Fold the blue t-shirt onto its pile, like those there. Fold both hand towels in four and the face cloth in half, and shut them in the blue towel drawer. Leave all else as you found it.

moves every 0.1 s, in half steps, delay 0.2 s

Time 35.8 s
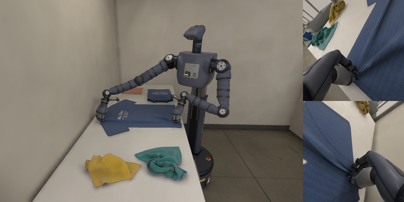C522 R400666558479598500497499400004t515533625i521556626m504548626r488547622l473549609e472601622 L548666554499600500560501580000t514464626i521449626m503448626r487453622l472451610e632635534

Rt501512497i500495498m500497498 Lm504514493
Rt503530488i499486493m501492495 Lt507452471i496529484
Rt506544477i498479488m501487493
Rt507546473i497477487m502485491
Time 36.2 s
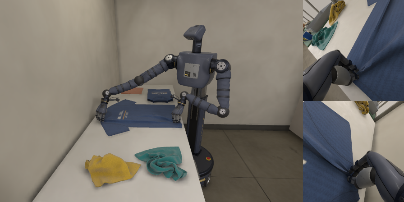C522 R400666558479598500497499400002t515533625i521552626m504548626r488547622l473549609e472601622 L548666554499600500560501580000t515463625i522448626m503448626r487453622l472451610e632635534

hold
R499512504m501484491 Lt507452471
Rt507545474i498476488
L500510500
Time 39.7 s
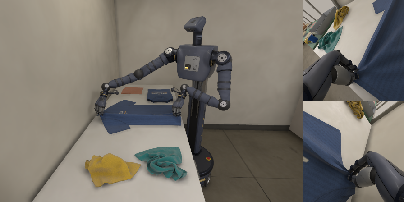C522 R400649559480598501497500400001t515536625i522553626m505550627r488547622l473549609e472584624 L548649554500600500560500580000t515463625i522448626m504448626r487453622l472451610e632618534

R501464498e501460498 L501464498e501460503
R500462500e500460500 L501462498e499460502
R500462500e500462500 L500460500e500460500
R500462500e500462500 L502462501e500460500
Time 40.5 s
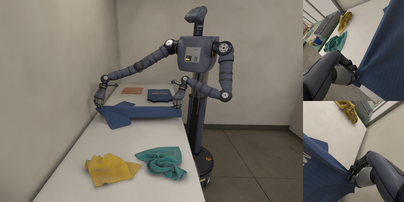C522 R400634559480598500497500400001t515536625i522553626m505550627r488547622l473549609e472567622 L548633554500600500560500580000t515463625i522448626m504448626r487453622l472451610e632601534

hold
hold
hold
hold
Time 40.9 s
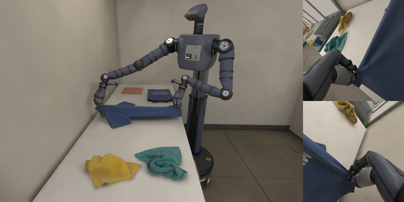C522 R400633559480598501497500400001t515536625i522553626m505550627r488547622l473549609e472566622 L548633554500600500560500580000t515463625i522448626m504448626r487453622l472451610e632600534

hold
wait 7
Le491490482
Le474474453
Le461462436
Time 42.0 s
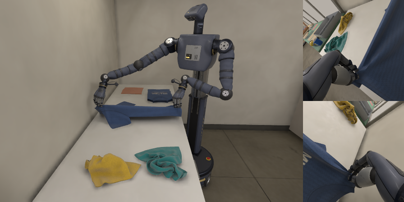C522 R400633559480598501497500400001t515536625i522553626m505550627r488547622l473549609e472566622 L548633554500600500560500580000t515463625i522448626m504448626r487453622l472451610e632600533

Le455458434
Le453454439
Le451450445
Le448446450
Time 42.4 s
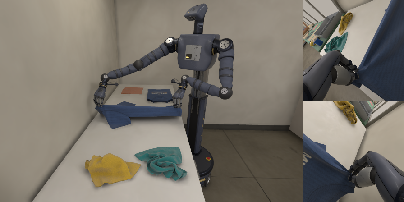C522 R400633559480598501497500400001t515536625i522553626m505550627r488547622l473549609e472566622 L548633554500600500560501580000t515463625i522448626m504448626r487453622l472451610e623591519

Le446444454
Le442440459
Le440436464
Le440434473
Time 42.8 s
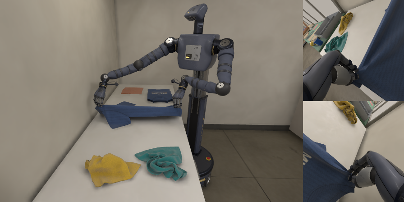C522 R400633559480598501497500400001t515536625i522553626m505550627r488547622l473549609e472566622 L548633554499600499560501580000t515463625i522448626m504448626r487453622l472451610e611579509

Le440434479
R500492500 L502492501e448442484
R499478502499502502500 L503480499e472462490
R499468504497502501500 L501470498499500497500e489480494
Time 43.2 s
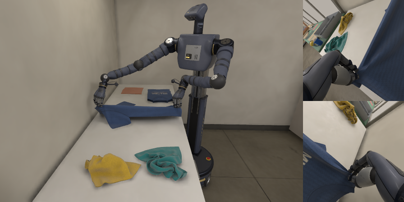C522 R400633559480598501497500400001t515536625i522553626m505550627r488547622l473549609e472566622 L548633554499600499560501580000t515463625i522448626m504448626r487453622l472451610e599566504

R501462503t503527489i497486494 L501464498e493484495
R501460503499502497500 L500460500498500499500e491482495
R499458504497502497500 L499458497497502501500
R497454503t504531487i500483493m500488494 L497454497496502501500
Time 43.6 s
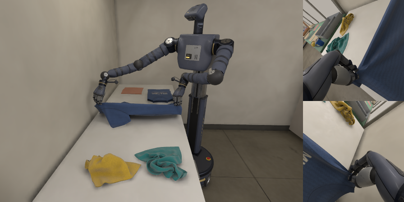C522 R399627559479598500496499400001t515536625i522553626m505550627r488547622l473549609e472566627 L548627554500600499560501580000t515463625i522448626m504448626r487453622l472451610e598562503

R497452503496500499500t505535483i500481491m500487493 L498452495496502499500e486470493
R499448504496502499500t506539480i499479490m501486492 L499450496496502499500e482462492
R498444506494502498500t506543476i497477488m501485491 L499448496496502501500e484464492
R497444508494502498500t505539480i497479490m500486492 L498444493496502501500e490468492
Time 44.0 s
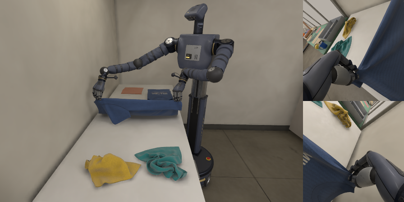C522 R399616560481598497495496400000t515536625i522552626m505550627r488547622l473549609e470564632 L548616553500600496561503579000t515463625i522448626m504448626r487453622l472451610e594555501

R497442508494502498500t506542476i497477488m501484491 L496442492496504501500e492466493
R497438508494504498500t507546472i497475486m502483490 L497440490494504500500
R499436510494504498500t507542476i497477488m503485491 L497438490494504500500e490460492
R499436510494504498500t507546473i497475487m503484491 L497436490494504500500e484436492
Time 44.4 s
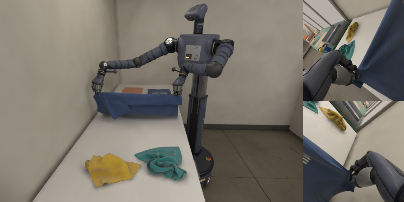C522 R398604561482598494493493401000t514536625i522552626m502550627r488547622l473549609e468561636 L547604551499600493563506578000t515463625i522448626m504448626r487453622l472451610e592548500

R498434512492504497500 L496434488494504500500e482410490
R497430514491504497500m502483490 L495430483494506500500e487392495
R499428515491506497500i497474486m502483490e495488513 L495428479491506501500e498382495
R498424516492508497500e493480521 L496426475491508501500e508378496
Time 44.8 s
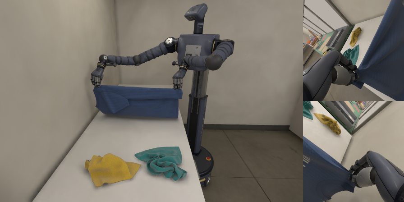C522 R398592563483598490490488401000t514537625i521553626m504551627r488547622l473549609e467558640 L546592549499599489565509576000t515463625i522448626m504448626r487453622l472451610e590536498

R500426519491508497500t507543475i497475487m503484491 L495426471491510501500e527396497
R500424523489510496500t506537481i498479490m502486492 L494424468491512501500
R503426527488512498500t505536482i498480491 L491424465491512501500
R503428529490512499500t504529488i498484493m502489494 L490428463489512500500
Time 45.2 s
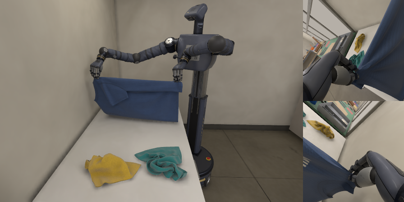C522 R398574567485597483484481403000t514537625i522553626m503550627r488547622l473549609e466552646 L544574542497598481570516570000t515463625i522448626m504448627r487453622l472451610e595508496

R503432533490512499500t504526490i500485494 L486432461489514502500
R503434539488514498500t505531486i501483492 L484436461490516505500e562460488
R505438546487516500500t507535483i502480491m503487493 L481438457490516505500
R509438552487520502500t506539480i496479490m503486492 L477438456488520504500
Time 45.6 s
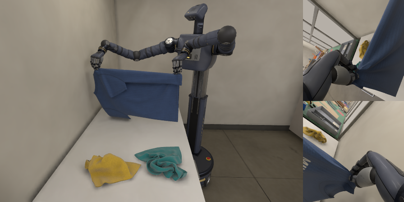C522 R398559573484596477475473407000t513536625i520553626m502550627r488547622l473549609e466548655 L541559534493596474576521561000t515462625i522447626m504448627r487453622l472451610e606499494

R513440560487522502500t505535483i496482492m504487493 L472438452488522504500e558498484
R514442562489522502500t507539480i498479490m504486492e526474572 L467442450488524504500e557506484
R517448559489522502500t508542476i498476488m504485491e526498552 L465452450490524505500e550506490
R519456553490520503500t509545472i499474486m504484490e525526532 L462456451491524507500m502515491e542504494
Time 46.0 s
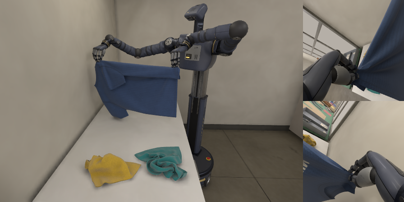C522 R400546585479593470461464415000t513536625i520553626m501550627r488547622l473549609e471543670 L535546524486594468584528547000t516462625i522447626m504448627r487453622l472451610e619497491

R520462558490522503500t509545473m503483490 L455460448491524507500e534508493
R522464565490526503500 L448464448491526507500e525510494
R525472568491526501500 L443470450492528506500
R526478564493526502500 L444476455494526506500m504514492
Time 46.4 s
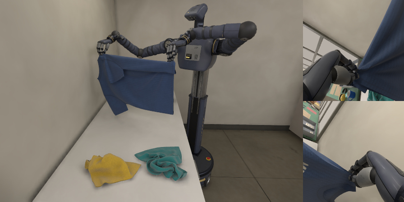C522 R404537595472590467451457424000t513537625i521552626m504551627r488547622l473549609e475548675 L528537515478591465589534531000t516462625i522447627m501448626r487453622l472451610e625497490

R526484560495526502500 L442484459495524507500
R525488555495524502500 L439488462495524507500
R526492552495522502500 L435492467495524507500m502515492
R527494550495522502500 L434492471495524507500t505453471e472508501
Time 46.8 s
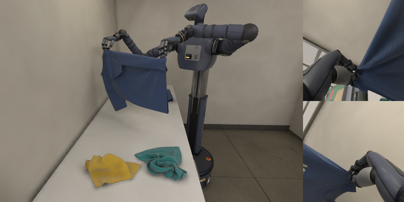C522 R410531610463587468438451439000t513537625i522552626m503552627r488547622l473549609e482561676 L513531504466588466592539510000t517462625i522446627m504448626r487453622l472451610e625501489

R526494547497522503500 L435494475496524505500e469502504
R527494545497522503500 L435494479496522505500e462502506
R526494541497522503500 L434494481498520506500
R525494538497520501500 L436496484498520506500
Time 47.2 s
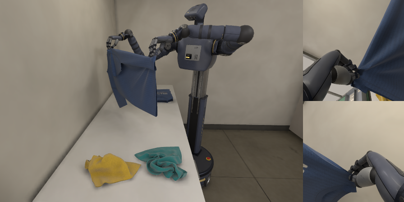C522 R415529621455585471430447452000t513537625i522552626m503552628r488547622l473549609e486568676 L499529498457585470590542492000t517461625i522446627m502449626r487453622l472451610e618502489

R524496534497518501500 L437500486499520504500
R523496531499518502500 L438502489499518504500
R522498529499516502500 L439500492499518504500
R522498527499516502500 L443500493499516502500
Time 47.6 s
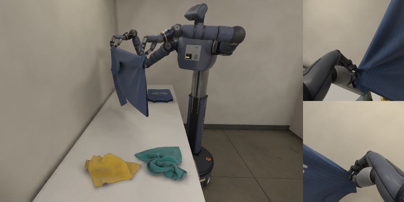C522 R420528628450583475426444463000t512537624i522552626m503552628r488547622l473549609e489571676 L487528495451584475587545480000t517461625i522446627m502449626r487453622l472451610e610503491

R521498524499514502500 L449500495499514502500
R519498519499512502500 L455502495499512504500
R511500510497508501500 L473502497499508504500
R505500504500504500500
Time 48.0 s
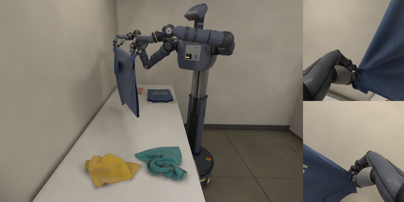C522 R424527634446582481423443473000t512537624i522552626m503552628r488547622l473549609e492574676 L473527494447583481583546469000t517461625i522446627m502449626r487453622l472451610e595512495

hold
L502498501500500500500
hold
R500498500
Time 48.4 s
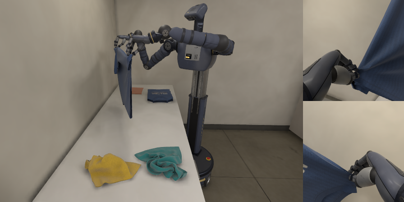C522 R425528635445582483422442475000t512537624i522552626m503552628r488547622l473549609e492574676 L471528493446582482582547466000t517461625i522446627m502449626r487453622l472451610e594513496

hold
hold
hold
R501498498 L505500498
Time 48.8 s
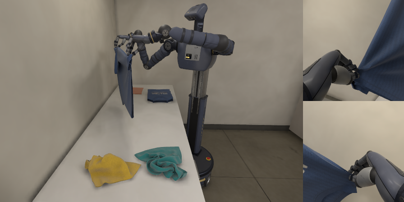C522 R425528635445582483422442475000t512537624i522552626m503552628r488547622l473549609e492574676 L470528493446582482582547466000t517461625i522446627m502449626r487453622l472451610e594513496

R500498494500498500500 L506500494 B500500498
R501500492 L506500494500498500500 B500500494
R501500492 L506498494 B500500491
R499500491500498500500 L509498492500498500500 B500500489
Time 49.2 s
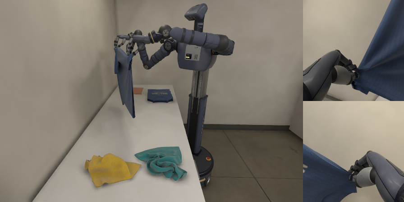C522 R425527635445582483422443475000t512537624i522552626m503552628r488547622l473549609e492574676 L471528493446582482582547466000t517461625i522446627m502449626r487453622l472451610e594513495

R498498487500496500500 L515498488500498500500 B500500487
R499498479500496500500 L518500483500496500500 B500500484
R499498470500496500500 L522500477500494500500 B500500482
R496500465500494500500 L525500474500494500500e526488489 B500500481
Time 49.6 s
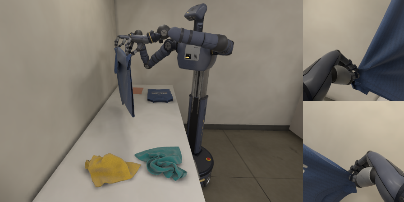C522 R426527638445582483422443476000t512537624i522552626m503552628r488547622l473549609e493573679 L469528495445582483581547465000t517461625i522446627m502449626r487453622l472451610e593513495

R494500461500494500500 L529498471500494500500 B500500480
R495498457500492500500 L531498469500494500500 B500500478
R495498455498492500500 L534500465500492500500 B500500477
R494500454498492500500 L535500463500492500500 B500500476
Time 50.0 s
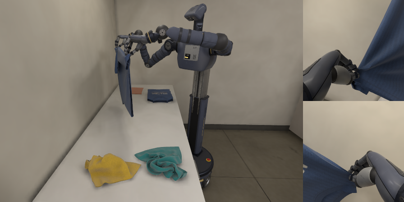C522 R426527640445582485421443477000t512537624i522552626m503552628r488547622l473549609e495571687 L467527497445582484580547464000t517461625i522446627m502449626r487453622l472451610e591511492

R495500450500492502500 L538498459500490500500 B500500476
R494498446500490502500 L539498459500490500500 B500500477
R494498444500490500500e485474505 L540498458500492500500 B500500477
R493498444500490500500 L539500460500492498500 B500500477
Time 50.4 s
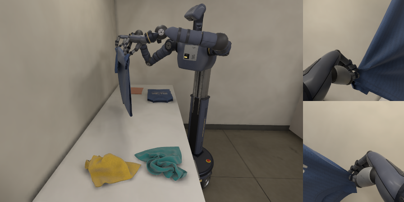C522 R426527642444582485421442478000t512537624i522552626m503552628r488547622l473549609e497567694 L466528498445582484580547464000t517461625i522446627m502449626r487453622l472451610e590511488

R494498447500490500500 L538500461498490498500e540492486 B500500478
R494500449498490500500 L537500462498490500500e538488487 B500500480
R493500451498492500500 L536498462500492500500e540494486 B500500481
R494498453500492500500 L536500463500492500500e533498487 B500500483
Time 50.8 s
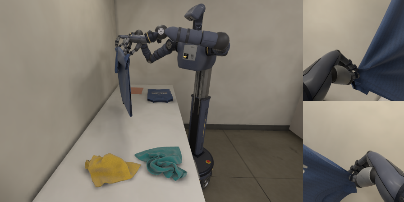C522 R426527641445582484421443477000t512537624i522552626m503552628r488547622l473549609e499561701 L467528498445582483581547464000t517461625i522446627m502449626r487453622l472451610e590509485

R496498456500492502500 L533498467500492500500e531498488 B500500485
R497498460500492502500 L530500468500494500500e529496490 B500500487
R496498464500494500500 L526500471500494500500 B500500489
R497498470500496500500 L521500477 B500500492
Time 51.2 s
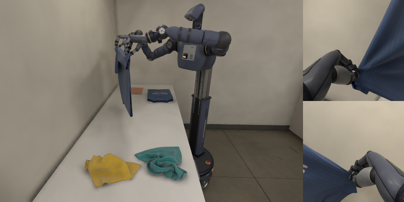C522 R426527639445582484422442477000t512537624i522552626m503552628r488547622l473549609e500556706 L468528497445582483581547464000t517461625i522446627m502449626r487453622l472451610e591509483

R497500476498496500500 L519498481500496500500 B500500495
R499500480498496500500 L517498485
R498498484500496500500 L512498488500498500500
R500498488 L508500490500498500500
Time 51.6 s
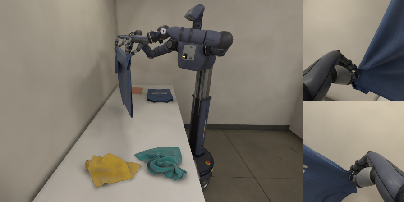C522 R425528637445582483422442476000t512537624i522552626m503552628r488547622l473549609e499552708 L470528495445582483581547465000t517461625i522446627m502449626r487453622l472451610e593509482

R500498492 L506500494
L504500496
hold
hold
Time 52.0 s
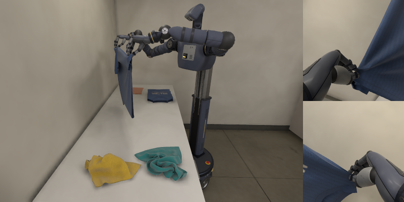C522 R425527635445582483422443475000t512537624i522552626m503552628r488547622l473549609e499550709 L471528493445582482582547466000t517461625i522446627m502449626r487453622l472451610e595509481

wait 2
E506499
E526495
E558488
E591481
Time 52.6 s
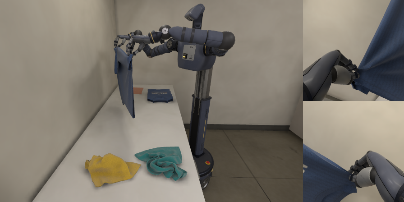C522 R425527635445582483422443475000t512537624i522552626m503552628r488547622l473549609e499550708 L471528493446582482582547466000t517461625i522446627m502449626r487453622l472451610e595509481

E615477
E622476
E611478
E583483
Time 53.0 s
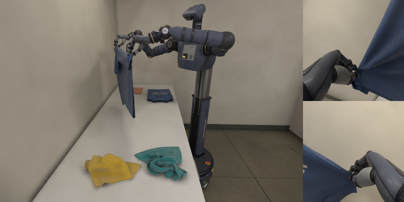C522 R425527635445582483422443475000t512537624i522552626m503552628r488547622l473549609e499550708 L471528493446582482582547466000t517461625i522446627m502449626r487453622l472451610e595509481

hold
hold
hold
hold
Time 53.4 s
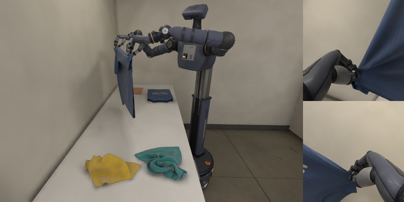C522 R425527635445582483422443475000t512537624i522552626m503552628r488547622l473549609e499550708 L471528493445582482582547466000t517461625i522446627m502449626r487453622l472451610e595509481

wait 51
R501498499
R500498494 L507500496 B500500497
R500500489500498500500 L510500490500498500500 B500500492
R499500487 L510498490 B500500486
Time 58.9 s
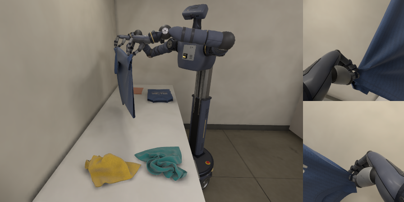C522 R425527634445582483422443475000t512537624i522552626m503552628r488547622l473549609e498549709 L471528493445582482582547466000t517461625i522446627m502449626r487453622l472451610e595509481

R498498487500498500500 L510498493500498500500 B500500484
R498498487500496500500 L511498491500496500500 B500500484
R498500482500496500500 L515500487 B500500487
R499498477500496500500e490486496 L516500482500496500500 B500500492
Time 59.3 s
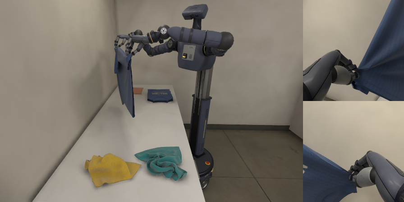C522 R426527638445582484422443476000t512537624i522552626m503552628r488547622l473549609e502546713 L469528496445582483581547464000t518461625i522446627m502449626r487453622l472451610e592509481

R499498475500496500500e490484496 L519500479500496500500
R498498475500496500500e493476502 L519500479500496500500
R499498480e496476505 L515498483
R499498489499498502500e500480506 L511498491500498500500
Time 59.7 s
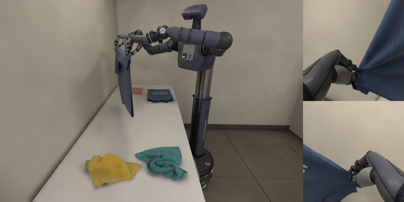C522 R425527637445582484422443476000t512537624i522552626m503552628r488547622l473549609e501541715 L469528495445582483581547465000t517461625i522446627m502449626r487453622l472451610e593510480

R500500497
hold
hold
hold
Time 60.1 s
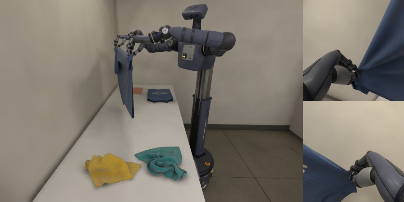C522 R425527635445582483422442475000t512537624i522552626m503552628r488547622l473549609e501539715 L471528493445582482582547466000t517461625i522446627m502449626r487453622l472451610e595510479

hold
hold
hold
hold
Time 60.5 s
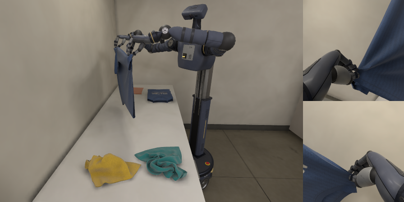C522 R425527634445582483422442475000t512537624i522552626m503552628r488547622l473549609e501539715 L471528493445582482582547466000t517461625i522446627m502449626r487453622l472451610e595510479

hold
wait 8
B499500498
B498500489
B495500475
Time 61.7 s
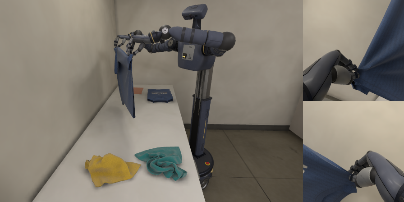C522 R425527635445582483422442475000t512537624i522552626m503552628r488547622l473549609e501539715 L471528493445582482582547466000t517461625i522446627m502449626r487453622l472451610e595510479

L500498506 B491500459
R502500510 B488501447
L501496511 B486501437
B484501431
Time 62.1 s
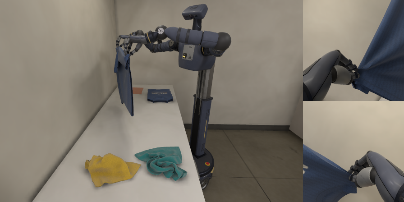C522 R430527650444582488420442482000t512537624i522552626m503552628r488547622l473549609e516539727 L463528505444582487578547460000t518461625i522446627m502449626r487453622l472451610e583510482

R503498502 L502498501 B483501427
B483501426
B484501429
B485501435
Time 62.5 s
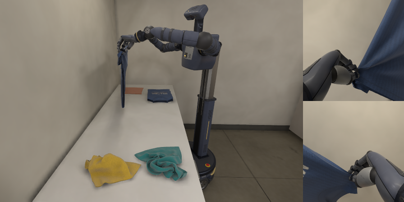C522 R448527689442582499418442499000t512537624i522552626m503552628r488547622l473549609e548540745 L450528540443582499568547444000t518461625i522446627m502449626r487453622l472451610e561510492

B487501443
B490501455
R499500496t510546473i497474487 L500500494 B493500469
R495500493 B496500483
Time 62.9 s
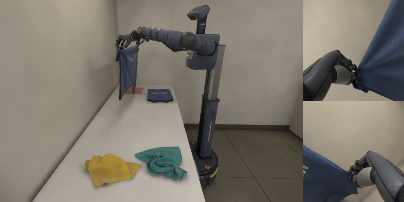C522 R470527719443582510420442514000t511537624i522551626m503552628r488547622l473549609e576540755 L444527573443582510556547432000t518461625i522446627m502450626r487453622l472451610e545510503

L498502491
R497498495i497474486 L500502492
hold
hold
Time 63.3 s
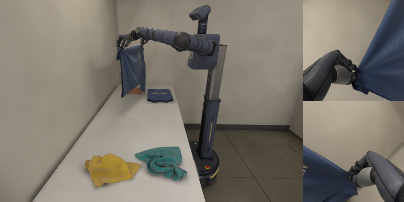C522 R476527725443582513420442518000t511537624i521551626m503552628r488547622l473549609e582539756 L443527580444582512553547430000t518461625i522446627m502450626r487453622l472451610e543510505

Rt510547472 L502498502
hold
hold
hold
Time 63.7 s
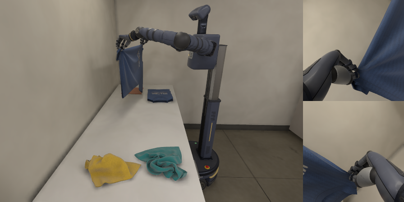C522 R475527725444582513420442518000t511537624i521550626m503552628r488547622l473549609e581539756 L443528579444582512553547430000t518461625i522446627m502450626r487453622l472451610e543510505

hold
hold
hold
hold
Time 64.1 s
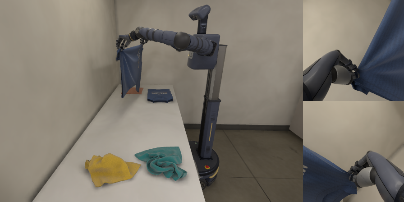C522 R475527724444582513420442518000t511537624i521550626m503552628r488547622l473549609e581539756 L443528579444582512553547430000t518461625i522446627m502450626r487453622l472451610e543510505

hold
hold
hold
hold
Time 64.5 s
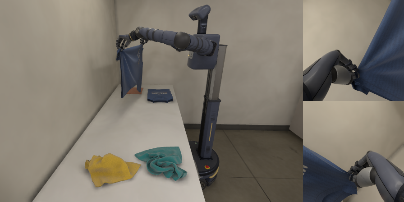C522 R475527724444582513420442518000t511537624i521550626m503552628r488547622l473549609e581539756 L443528579444582512553547430000t518461625i522446627m502450626r487453622l472451610e543510505

hold
hold
hold
hold
